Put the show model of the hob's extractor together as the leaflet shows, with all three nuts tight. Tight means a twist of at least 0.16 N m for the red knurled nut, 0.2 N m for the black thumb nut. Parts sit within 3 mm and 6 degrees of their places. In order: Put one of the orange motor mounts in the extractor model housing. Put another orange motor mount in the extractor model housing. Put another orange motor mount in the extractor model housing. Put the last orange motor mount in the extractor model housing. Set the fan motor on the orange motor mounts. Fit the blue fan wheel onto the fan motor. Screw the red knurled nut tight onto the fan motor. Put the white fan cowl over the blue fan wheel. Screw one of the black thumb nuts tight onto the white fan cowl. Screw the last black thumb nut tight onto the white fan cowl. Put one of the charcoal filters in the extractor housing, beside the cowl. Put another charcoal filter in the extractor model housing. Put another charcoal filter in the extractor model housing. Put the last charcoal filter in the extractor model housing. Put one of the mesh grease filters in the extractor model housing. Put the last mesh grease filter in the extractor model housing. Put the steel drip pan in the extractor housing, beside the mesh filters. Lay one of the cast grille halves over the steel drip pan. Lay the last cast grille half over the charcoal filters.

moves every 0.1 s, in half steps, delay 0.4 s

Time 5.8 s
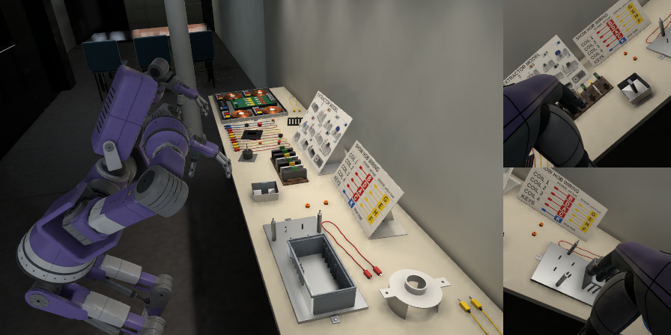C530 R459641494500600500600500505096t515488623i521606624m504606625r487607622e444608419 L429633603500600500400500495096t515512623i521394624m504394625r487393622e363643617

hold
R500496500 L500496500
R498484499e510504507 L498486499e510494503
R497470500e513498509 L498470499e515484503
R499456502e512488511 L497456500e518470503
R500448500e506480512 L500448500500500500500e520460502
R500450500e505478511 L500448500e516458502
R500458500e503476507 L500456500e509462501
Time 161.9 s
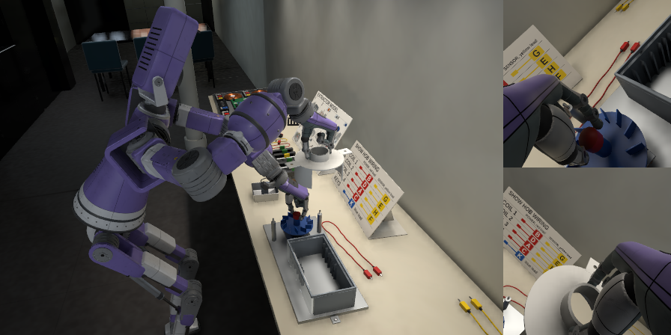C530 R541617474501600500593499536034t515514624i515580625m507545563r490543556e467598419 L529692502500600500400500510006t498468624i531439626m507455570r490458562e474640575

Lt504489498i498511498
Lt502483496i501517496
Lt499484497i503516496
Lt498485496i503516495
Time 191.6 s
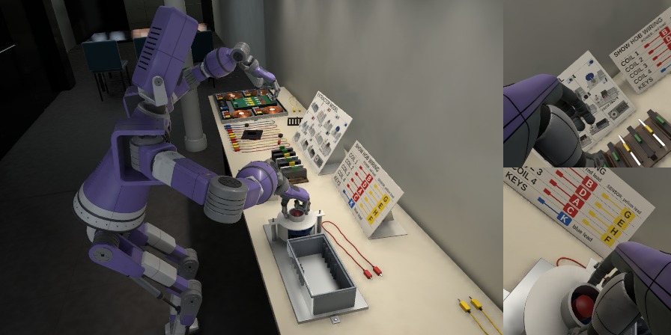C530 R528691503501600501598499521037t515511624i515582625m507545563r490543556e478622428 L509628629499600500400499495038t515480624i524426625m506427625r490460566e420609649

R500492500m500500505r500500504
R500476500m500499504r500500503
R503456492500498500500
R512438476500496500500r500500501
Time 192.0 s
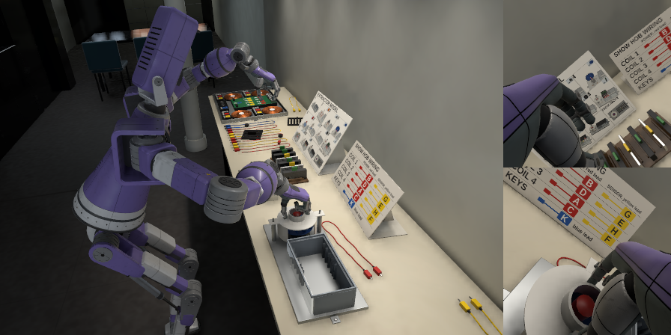C530 R528692503501600501598499521045t515506624i515588626m507544568r490540561e478622428 L509628629499600500400499495038t515480624i524426625m506427625r490460566e420609649

R519426459500494500500
R524416449500494500500e467458464
R525414444499492502500
R526414440499492502500
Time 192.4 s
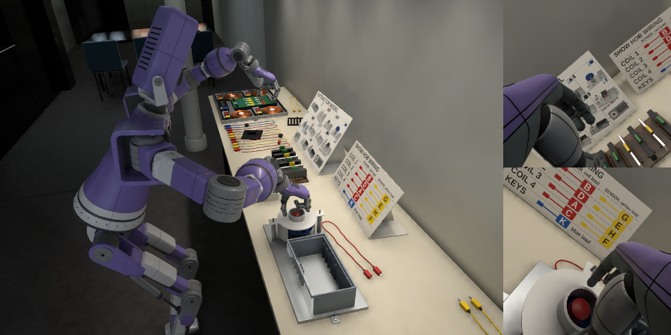C530 R529687502500600501598499521045t515506624i515588625m507543573r490540565e478620427 L509628629499600500400499495038t515480624i524426625m506427625r490460566e420609649

R527418438499492502500
R529420435500494500500
R530424433500494500500
R526438435499492502500
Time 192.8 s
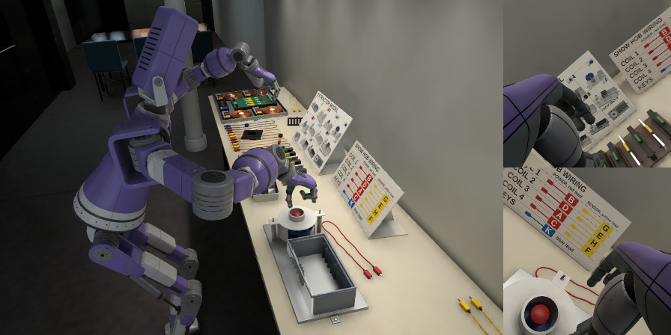C530 R533671493500600501597499526045t515506624i515588625m507543574r490540566e471613420 L509628629499600500400499495038t515480624i524426625m506427625r490460566e420609649

R525458444497492500500
R515492464
R506516487500498500500
R501516498500498500500
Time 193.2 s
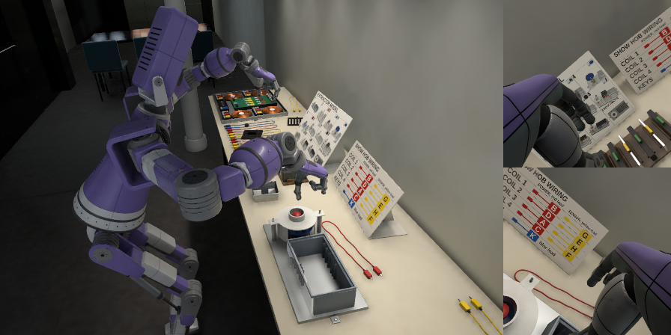C530 R538655480500600501595500531045t515506624i515588625m507543574r490540566e465609415 L509628629499600500400499495038t515480624i524426625m506427625r490460566e420609649

R500506500
hold
hold
Li500499500
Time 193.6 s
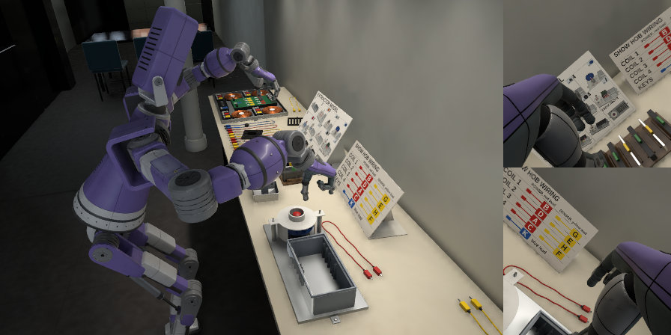C530 R542651472500600500594500534045t515506624i515588625m507543574r490540566e462609414 L509628629499600500400499495038t515480624i524426625m506427625r490460566e420609649

Lt500506502i499493502m499508496
Lt500517502i496481502m499522482
Lt500526500i495475500m500528462
Lt500525497i494477496m500518462
Li495487496m501506472
hold
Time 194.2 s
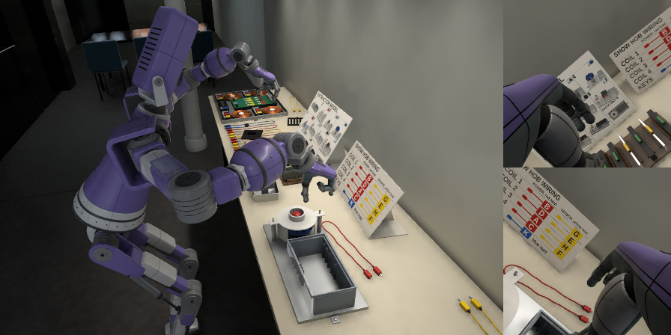C530 R542652472500600500594500535045t515506624i515588625m507543574r490540566e462609414 L509628629499600500400499495040t515481625i524424626m506429624r490460566e420609649

Lm501501494
Lm500500497
hold
B501502502
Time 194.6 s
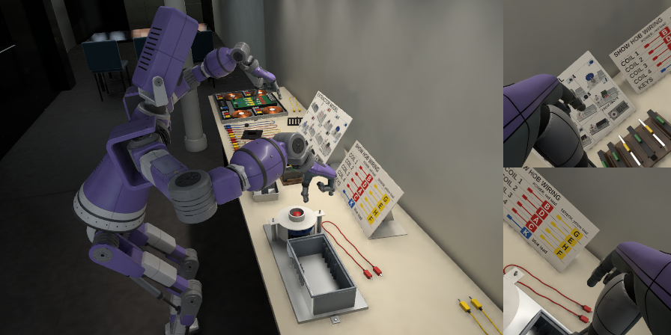C530 R542652472500600500594500535045t515506624i515588625m507543574r490540566e462609414 L509628629499600500400499495069t515510624i517396624m506456581r490460566e420609649

B505505505
B509510509
B513515514
B516520519
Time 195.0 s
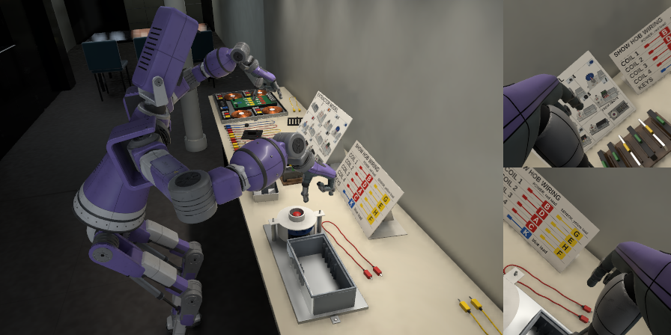C530 R542652472500600500594500535045t515506624i515588625m507543574r490540566e462609414 L509628629499600500400499495072t515512623i516394623m506456574r490460566e420609649

B520525523
B523529526
B526532529
B528534531
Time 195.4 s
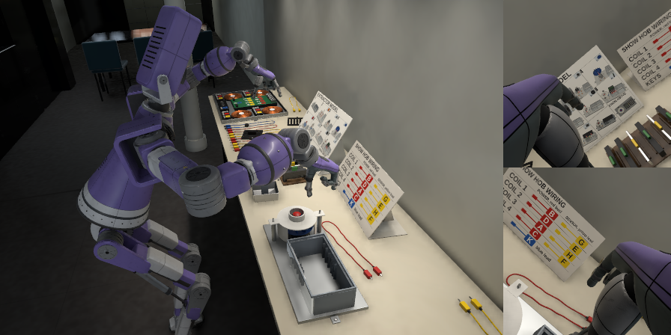C530 R546652481500600500593500538045t515506624i515588625m507543574r490540566e467609420 L509628637499600500400499492072t515512623i516394623m506456574r490460566e420609654

B530537534
B531539536
B533541537
B533542538
